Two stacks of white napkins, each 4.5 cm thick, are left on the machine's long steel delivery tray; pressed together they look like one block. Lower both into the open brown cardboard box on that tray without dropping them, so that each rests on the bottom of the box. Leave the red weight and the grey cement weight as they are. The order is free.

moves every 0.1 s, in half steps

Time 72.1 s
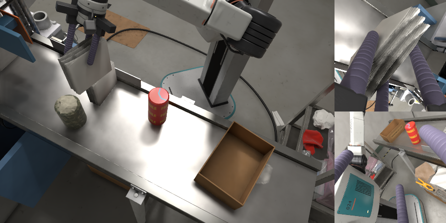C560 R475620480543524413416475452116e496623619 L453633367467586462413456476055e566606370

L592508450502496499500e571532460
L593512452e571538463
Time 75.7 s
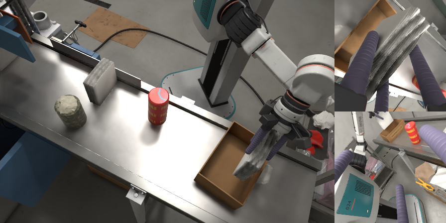C560 R475621480543524413416475452116e496623619 L574662312469587460415457471055e646682371

L503532500e513514515
L504552499e514532522
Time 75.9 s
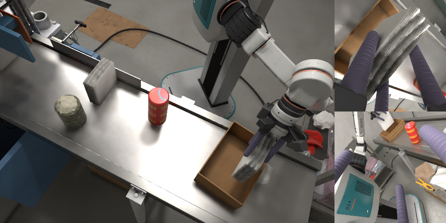C560 R475621480543524413416475452116e496623619 L574667312470587460415457470055e648683373

L503566500e504554523
L501572502
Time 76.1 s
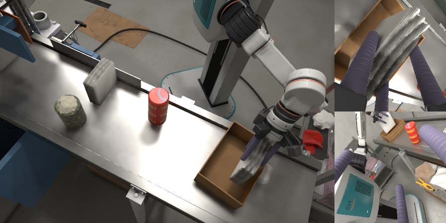C560 R475620480543524413416475452116e496623619 L574675311470587460415456470055e648689376

L501570502
L503556503
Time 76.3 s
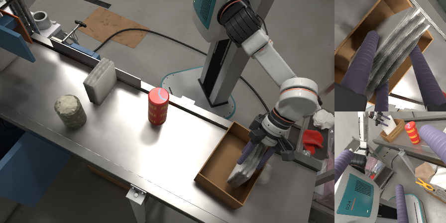C560 R475621480543524413416475452116e496623619 L574683311470587460415457470055e648696379

L501540504
L501528504
